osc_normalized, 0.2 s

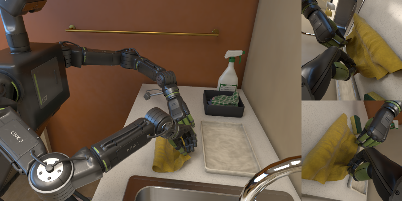R 607 -70 958, 46 -5 -88, 10 100 0, 0, tips 15 44 122, 21 57 125, 4 55 125, -13 53 122, -28 55 109. L 605 61 958, 47 4 -88, -8 100 1, 0, tips 16 -44 122, 21 -57 126, 5 -53 124, -12 -51 121, -27 -53 109. Base. Camera 568 -702 1483, -12 88 -46, 99 13 0

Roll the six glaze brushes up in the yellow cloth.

[-0.044, -0.004, 0.028, -0.009, -0.115, -0.001, 1.00, 0.000, 0.000, 0.000, 0.000, 0.000, 0.000, 0.000, 0.000, 0.000, 0.000, -0.006, 0.000, 0.000, 0.000, 0.000, -0.048, 0.002, 0.024, 0.017, -0.106, 0.005, 1.00, 0.000, 0.000, 0.000, 0.000, 0.000, 0.000, 0.000, 0.000, 0.000, 0.000, 0.000, 0.000, 0.000, 0.000, 0.000, 0.000, 0.000, 0.000]
